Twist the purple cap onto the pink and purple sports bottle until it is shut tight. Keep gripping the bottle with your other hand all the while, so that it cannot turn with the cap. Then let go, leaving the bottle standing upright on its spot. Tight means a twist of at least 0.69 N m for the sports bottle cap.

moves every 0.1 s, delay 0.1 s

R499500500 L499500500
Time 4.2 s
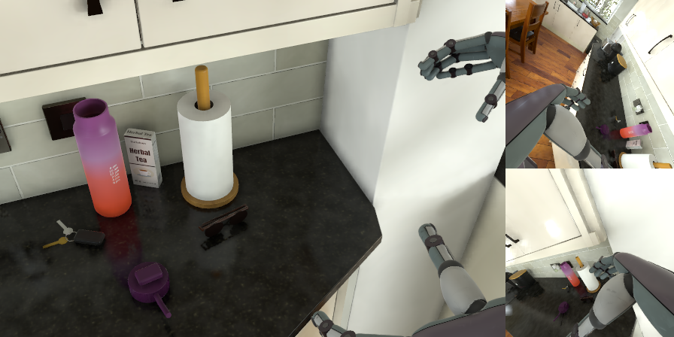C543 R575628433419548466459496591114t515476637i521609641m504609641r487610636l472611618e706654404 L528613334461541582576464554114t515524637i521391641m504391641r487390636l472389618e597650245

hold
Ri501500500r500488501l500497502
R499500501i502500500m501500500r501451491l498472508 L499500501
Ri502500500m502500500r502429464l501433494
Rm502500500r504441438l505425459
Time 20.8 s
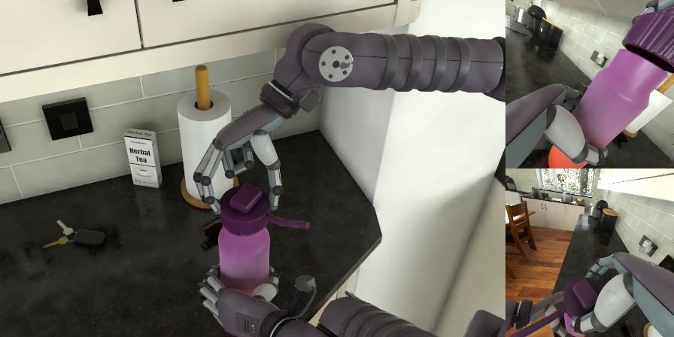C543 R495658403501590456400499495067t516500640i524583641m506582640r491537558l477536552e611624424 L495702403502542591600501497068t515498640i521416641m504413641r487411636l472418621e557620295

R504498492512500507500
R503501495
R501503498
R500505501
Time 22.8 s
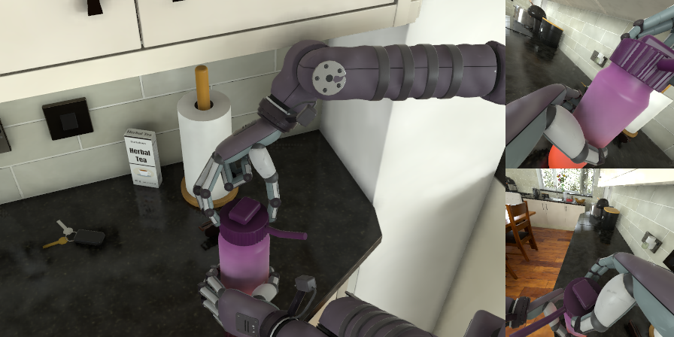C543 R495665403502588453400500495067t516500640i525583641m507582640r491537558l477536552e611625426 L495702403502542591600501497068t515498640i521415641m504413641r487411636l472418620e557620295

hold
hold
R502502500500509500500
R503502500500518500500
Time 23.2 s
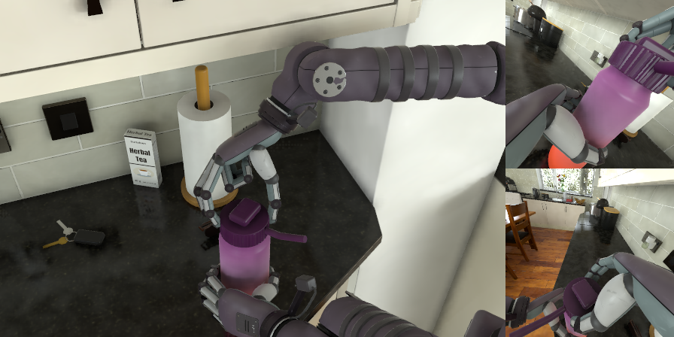C543 R495666403502588453400500495067t517500640i525583641m507582640r491537558l477536552e611625426 L495702403502542591600501497068t515498640i521415641m504413641r488411636l472418620e557620295

R505502499500527500500
R506502499500533500500
R506502498500537500500
R506502498500538500500
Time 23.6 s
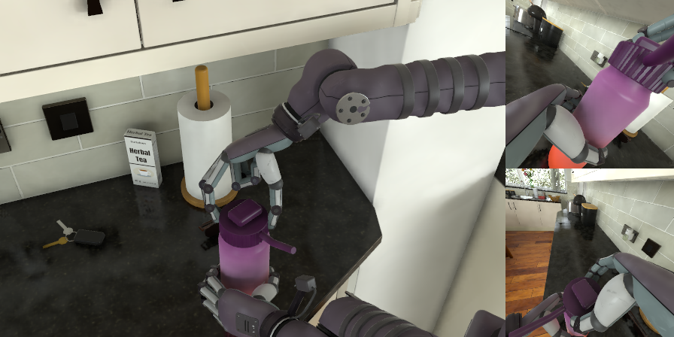C543 R495666403489588454403500525067t517500640i525583641m507582640r491537558l477536552e618622421 L495702403502542591600501497068t515498640i521415641m504413641r488411636l472418620e557620295

R506501497501538500500
R505502497501539500500
R504502496501539501500
R504502496500539501500
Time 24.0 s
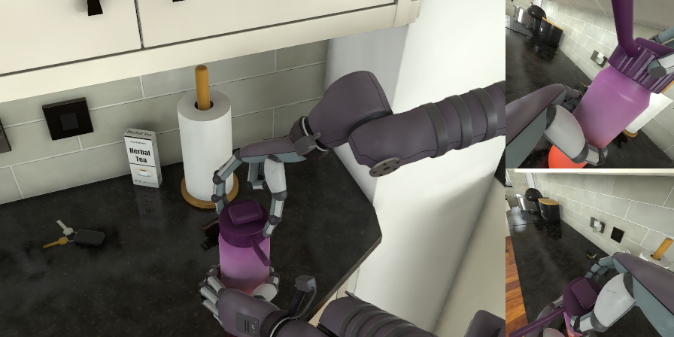C543 R496666403471589463422501562067t517500640i525583641m507582640r491537558l477536552e626619416 L495702403502542591600501497068t515498640i521415641m504413641r488411636l472418620e557620295

R503502496500539501500
R503501496500539500500t500543492m499477494
R502501496501539500500
R502501496501539500500
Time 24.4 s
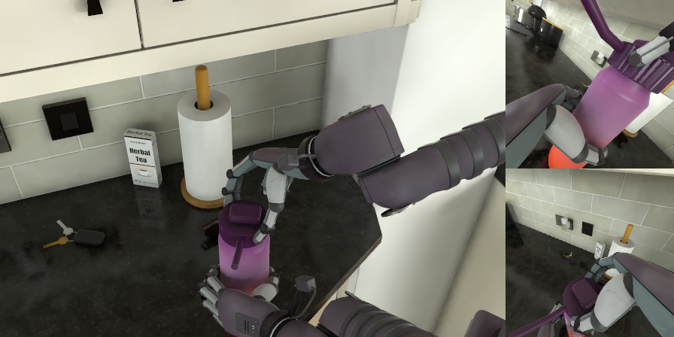C543 R496666402459588478455501589067t517500640i525583641m506582640r491537558l477536552e625618412 L495702403502542591600501497068t515498640i521415641m504413641r488411636l472418620e557620295

R501502495501540500500e465503480
R501502495501540500500 Li500527495r500508499l501502500
R501502495501540500500
R500502495501539500500
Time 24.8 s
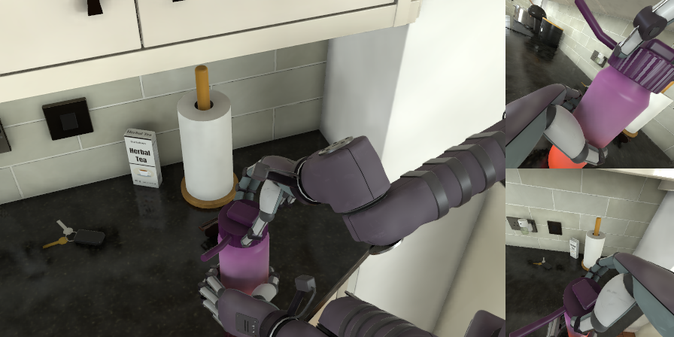C543 R496666401453588498497500600067t516500640i524583641m506582640r491537558l477536552e615619406 L495702403502542591600501497068t515498640i521415641m504413641r488411636l473418620e557620295

R500502496501539500500
R499502496501539500500
R499502496501539499500e453520461
R498502497501539499500e453524453
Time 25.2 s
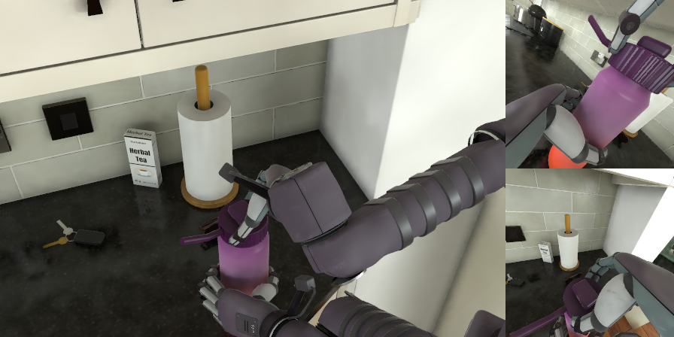C543 R496666401457588518539500592067t516500640i524583641m506582640r491537558l477536552e601622397 L495702403502542591600501497068t515498640i522415641m505413641r488411636l473418620e557620295

R498502497501539499500e453530447
R498502497501537500500e454536447
R499502497501527500500
hold
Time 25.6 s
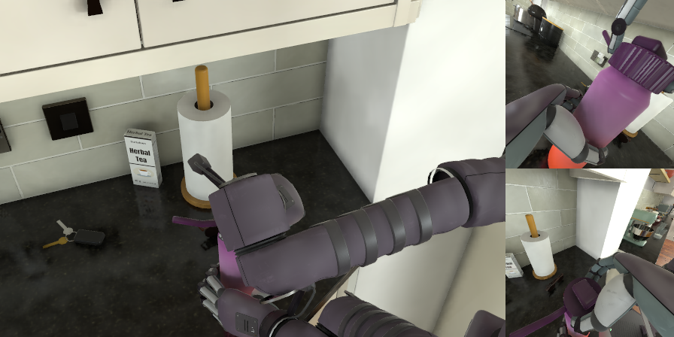C543 R495666401469589534573500568067t516500640i524583641m506582640r491537558l477536552e586630382 L495702403503542591600501497068t516498640i522415641m505413641r488411636l473418620e557620295

Rt500543492i497475495
hold
hold
hold
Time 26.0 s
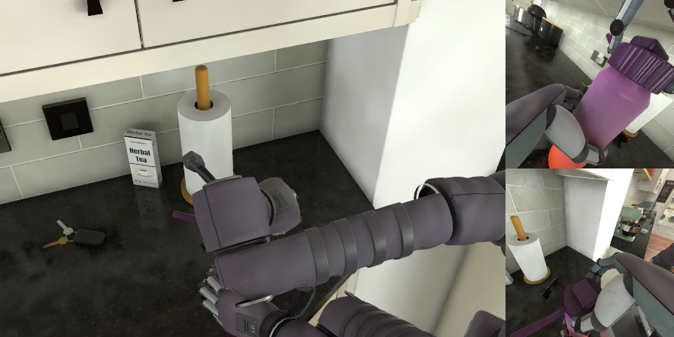C543 R495666400471589536579500562067t515500640i524583641m506582640r491537558l477536552e581635377 L495702403503542591600501497068t516498640i522415641m505413641r488411636l473418620e557621295

R502499501500500500500
hold
hold
hold
R502499500
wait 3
R501501501t500531497i499482498m500484497
R500502502501501500500t500509500i500495500m500495500e498503495
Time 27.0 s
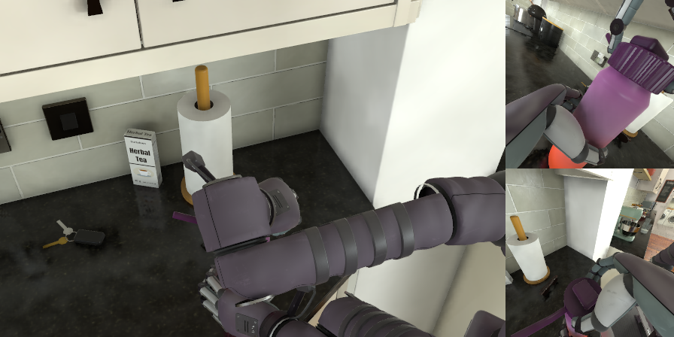C543 R496666400471589536579500562067t515500640i523583641m506583641r491537558l477536552e581635377 L495702403503542591600501497068t515498640i522416641m505413641r488411636l473418620e557621295

Rt500499500i500501500m500501500e498504493
Rt500497500i500503500m500503500
Rt501495500i500505500m500505500r500500501e498503492
Rt501489499i500512499m500512499r500498505l500498505
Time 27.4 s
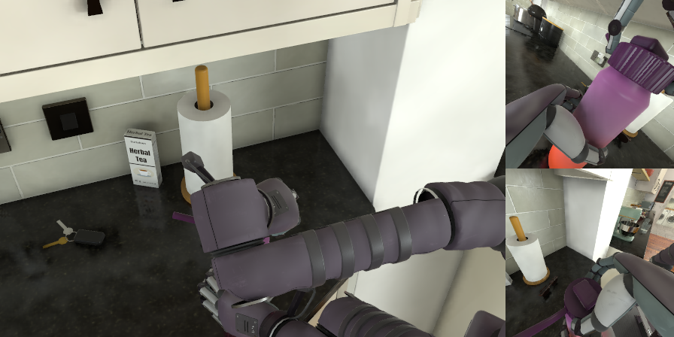C543 R495667401472588537579500561073t514497640i524585641m506585641r491537558l477536552e581636376 L495702403503542591600501497068t515498640i522416641m505413641r488411636l473418620e557621295

R502499500500493500500t501491499i500508499m500509499r500496508e511493493
R503499501500485500500t500497500i500504500m500504500r500496508l500498505e524484495
R505498502500476500500i500499500r500498506l501498505e538475498
R505499503500471500500r500500504l501498505
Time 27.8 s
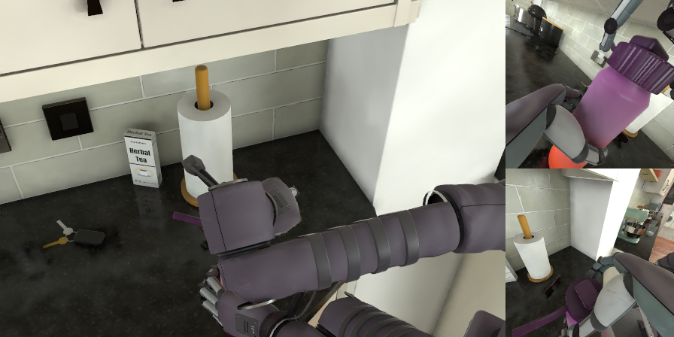C543 R495667401469588534573499568091t515488640i524594641m506594640r491532567l477534558e583634374 L495702402502542591600501497068t515498640i522416641m505413641r488411636l473418620e557621294

R504499504500468500500t500502500
R504499504500466500500
R503499504500465500500l500500501
R504499503499465500500m501500500
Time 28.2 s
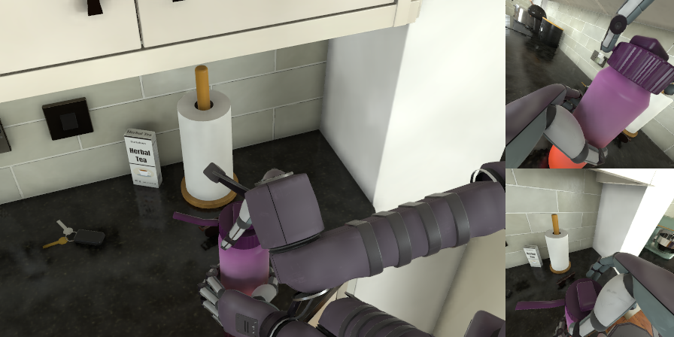C543 R495667401459589521544499590087t515491640i524593641m506594641r491533569l478532562e598625377 L495702402503542591600501497068t515498640i522416641m505413641r488411636l473418620e557621294

R503499503499466500500
R503499503500466501500
R502499504500466501500r500499501
R502499504500466501500
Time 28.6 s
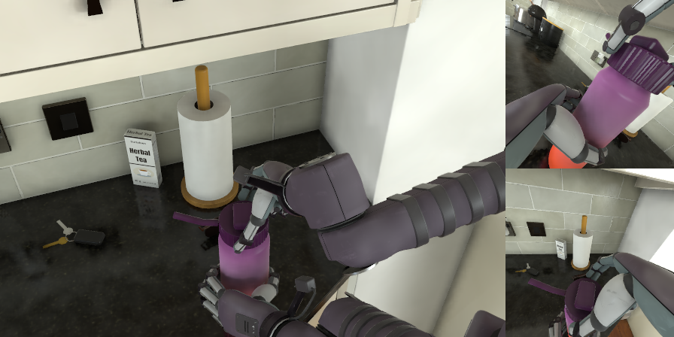C543 R495667401454589504507500600087t515491640i524593641m507594641r491533569l478532562e611619388 L495702402502542591600501497068t515498640i522416641m505413641r488411636l473418620e557621294

R502499504500466500500
R501499504500465500500
R500498504500465500500
R500498504499467501500 Lt499458493i498527494r501508499l499503500
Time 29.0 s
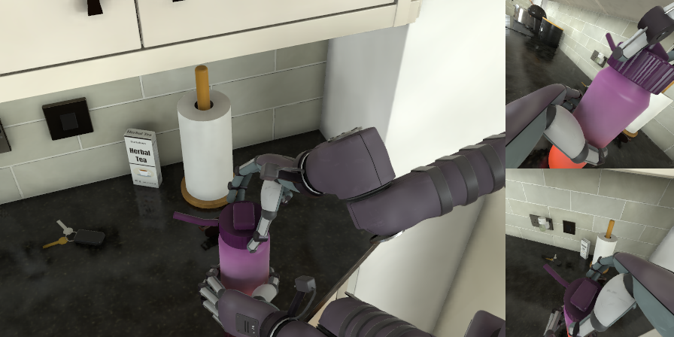C543 R495667402456589486469500595087t515491640i524593641m507594641r491532570l478532562e621617399 L495702402502542591600501497068t515498640i522416641m505413641r488411636l473418620e557621294

R501498503499477501500
hold
R501499501500495501500
hold
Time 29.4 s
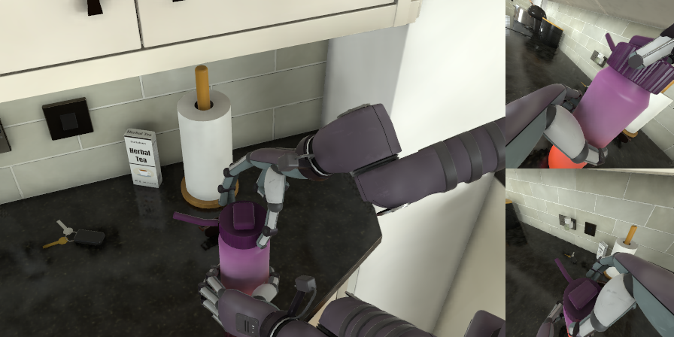C543 R495667402461589475446500584087t515491640i524593641m507594641r491532570l478532562e626617406 L495702403502542591600501497068t515498640i521416641m504413641r488411636l472419620e557621294

Ll501502500
hold
Rt500504500i500495500m500495500
hold
R502499499500501500500t500504500i500495500m500495500
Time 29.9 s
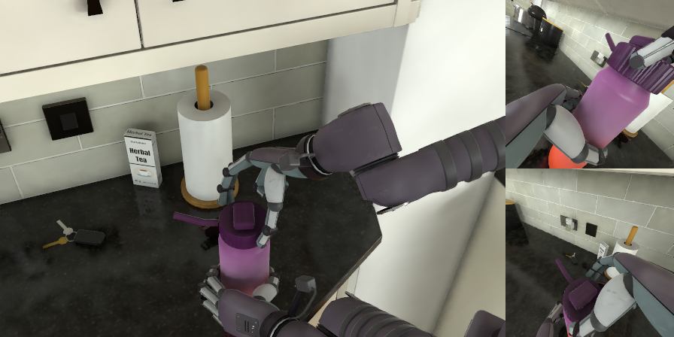C543 R495666402461588475446500584085t515492640i524592641m507593641r491532570l478532562e626617406 L495702403502542591600501497068t515498640i521416641m504413641r488411636l473418620e557621294

Rt500499500i500495500m500495500
R502499499500502500500t500499500i500495500m500495500
R501499500500503500500i500495500m500495500
R501499499500508500500i500495500m500495500
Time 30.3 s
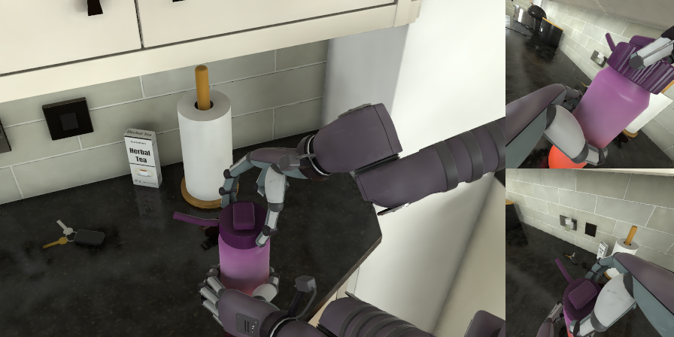C543 R495666402460588475446500584077t515493640i524585641m507585641r491532570l478532562e626617406 L495702403502542591600501497068t515498640i521416641m504413641r488411636l473418620e557621294

R502499498500515500500i500495500m500495500
R503500497500523500500i500499500m500495500
R503500496500530500500t500507501i499497500m500496499r500500499
R502500495500535500500t501525501i499489498m499489497r500501497l500500498
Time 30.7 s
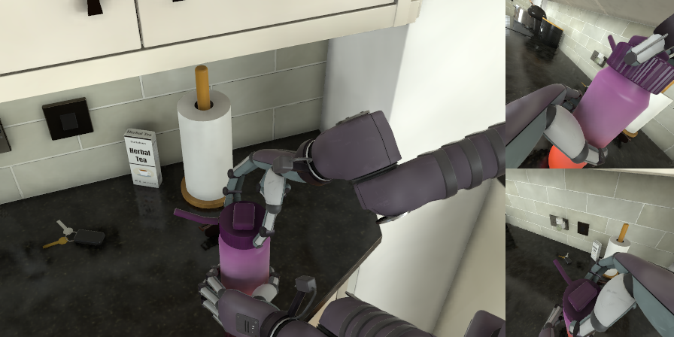C543 R495666402457588481459500591073t515493640i524581641m507580641r491532570l478532562e624617404 L495702403502542591600501497068t515498640i521416641m504413641r488411636l473418620e557621294

R502500495500537500500t502541497i498480496m499482494r500500496l500500497
R501500495501538500500t502545495i498478495m499479493r500500496
R501500495501539500500t502545495i498477495m500478493r500501496l500500497
R500500495501539500500t502545494i498476494m500477493r500501496l500501497
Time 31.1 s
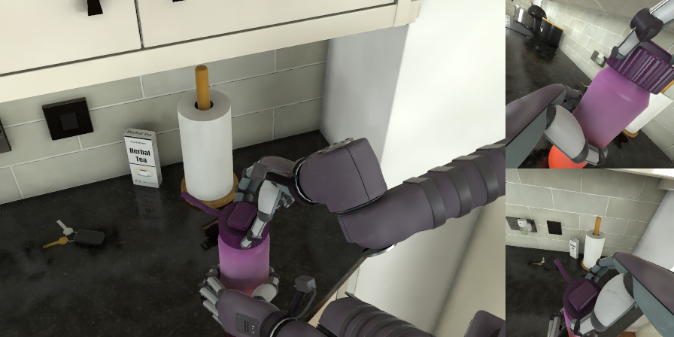C543 R496667402453588498497500600068t515497640i523580640m506580640r491532566l478532560e616618394 L495702403502542591600501497068t515498640i521416641m504413641r488411636l473418620e557621294

R500500495501539500500r500501497l500501497
R500500496500538500500r500501497l500501497
R499501496500538500500
R499501497500539499500r500501497l500501497
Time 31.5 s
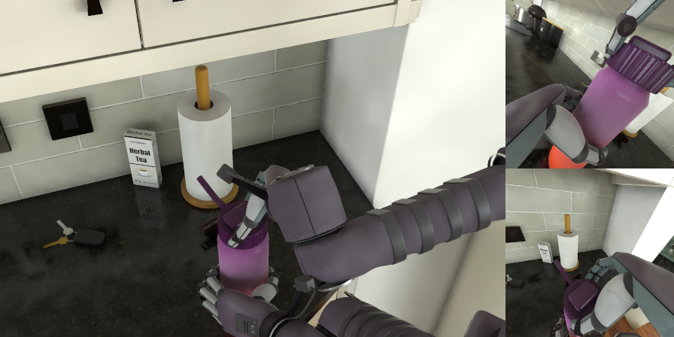C543 R495667401457588518539500592068t514497640i523580640m506580640r491533562l478533556e602622381 L495702402502542591600501497068t516498640i521415641m504413641r488411636l473418620e557621294

R498501498500539499500e442543463
R499501498501532499500r500501497
R499501498501520500500r500502498l499501499e467530478
hold
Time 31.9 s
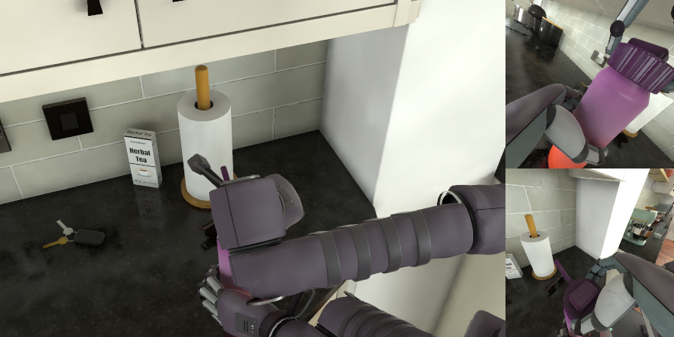C543 R495667401469589534573500568068t514497640i523580640m506580640r491535559l478534553e585634370 L495702403503542591600501497068t516498640i521415641m504413641r488411636l473418620e557621295

R501501500
hold
hold
Rt502534498i499482497m500483496l500501499
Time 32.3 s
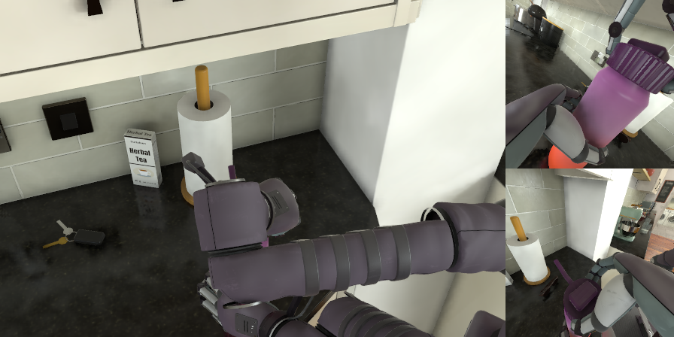C543 R495667401471588537579500562068t514497640i523580640m506580640r491536557l477535553e582638368 L495702403503542591600501497068t516498640i521415641m504413641r488411636l473418620e557621294

Rt501511500i500494499m500494499l500501500e497503495
R501501501500501499500t500499500i500501500m500501500l500499500
Rt500497500i499503500m500503500l500499501
Rt500495500i499504500m500504500e497504495
